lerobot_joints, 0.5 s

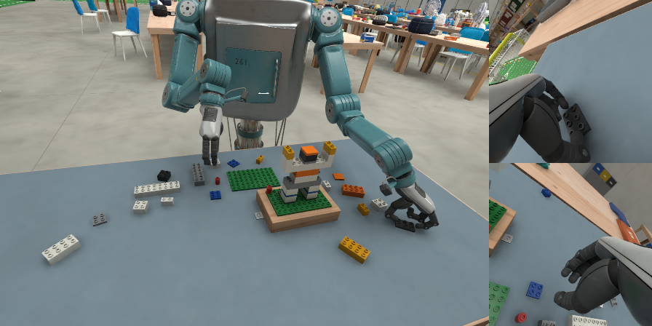R joints 40 6 -38 105 2 -99 38, 520 -67 128, 0 0 -100, 100 0 0, 25, tips 15 27 124, 24 66 126, 6 67 125. L joints 42 15 6 58 -24 -78 64, 567 485 2, 0 0 -100, -26 -96 0, 27, tips 16 -18 106, 17 -75 107, 6 -44 70. Torso joints 320. Base. Camera 1096 63 524, -82 -6 -57, -11 99 6
{"right_j1.pos": 40.2, "right_j2.pos": 5.9, "right_j3.pos": -37.8, "right_j4.pos": 104.8, "right_j5.pos": 2.3, "right_j6.pos": -98.6, "right_j7.pos": 38.4, "right_grip.pos": 26, "right_thumb_x.pos": 15.0, "right_thumb_y.pos": 26.9, "right_thumb_z.pos": 124.3, "right_index_x.pos": 23.7, "right_index_y.pos": 66.4, "right_index_z.pos": 125.7, "right_middle_x.pos": 6.2, "right_middle_y.pos": 66.6, "right_middle_z.pos": 125.2, "left_j1.pos": 42.2, "left_j2.pos": 15.1, "left_j3.pos": 6.1, "left_j4.pos": 58.0, "left_j5.pos": -24.0, "left_j6.pos": -78.0, "left_j7.pos": 63.6, "left_grip.pos": 28, "left_thumb_x.pos": 15.8, "left_thumb_y.pos": -17.8, "left_thumb_z.pos": 106.4, "left_index_x.pos": 16.6, "left_index_y.pos": -75.2, "left_index_z.pos": 107.3, "left_middle_x.pos": 6.2, "left_middle_y.pos": -43.7, "left_middle_z.pos": 69.6, "t1.pos": 320.3, "forward.pos": 0.0, "left.pos": 0.0, "turn_left.pos": 0.0}

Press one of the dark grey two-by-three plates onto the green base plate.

{"right_j1.pos": 40.3, "right_j2.pos": 5.9, "right_j3.pos": -37.8, "right_j4.pos": 104.7, "right_j5.pos": 2.3, "right_j6.pos": -98.6, "right_j7.pos": 38.4, "right_grip.pos": 26, "right_thumb_x.pos": 15.2, "right_thumb_y.pos": 26.9, "right_thumb_z.pos": 124.4, "right_index_x.pos": 23.9, "right_index_y.pos": 66.7, "right_index_z.pos": 126.2, "right_middle_x.pos": 7.0, "right_middle_y.pos": 67.1, "right_middle_z.pos": 125.3, "left_j1.pos": 42.5, "left_j2.pos": 15.3, "left_j3.pos": 6.5, "left_j4.pos": 63.0, "left_j5.pos": -23.7, "left_j6.pos": -82.7, "left_j7.pos": 60.9, "left_grip.pos": 30, "left_thumb_x.pos": 15.8, "left_thumb_y.pos": -16.8, "left_thumb_z.pos": 106.4, "left_index_x.pos": 15.6, "left_index_y.pos": -76.9, "left_index_z.pos": 107.3, "left_middle_x.pos": 6.2, "left_middle_y.pos": -43.7, "left_middle_z.pos": 73.7, "t1.pos": 320.3, "forward.pos": 0.0, "left.pos": 0.0, "turn_left.pos": 0.0}
